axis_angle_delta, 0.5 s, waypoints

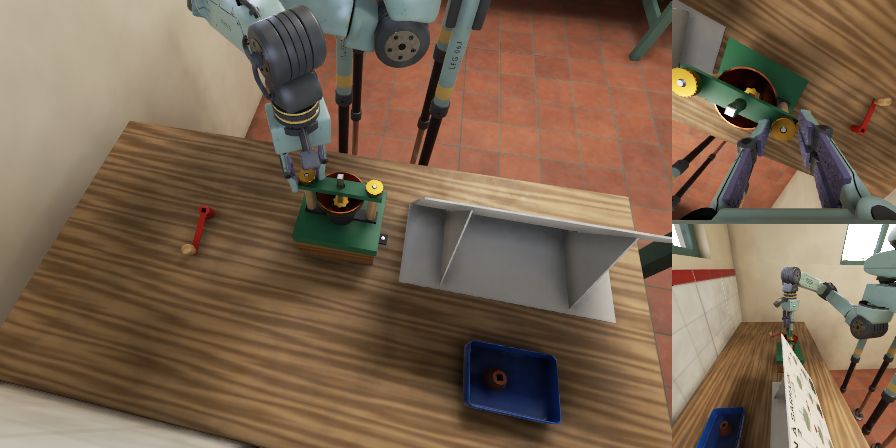R 579 -121 208, 0 -1 -100, 43 -90 1, 37. Base. Camera 932 11 725, -45 -11 -89, -19 98 -2

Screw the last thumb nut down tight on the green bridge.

position: 0.0 0.0 0.0; rotation: 0.22 -0.02 -0.98 0.1; gripper: 1.9
base: 0.0 0.0 0.0
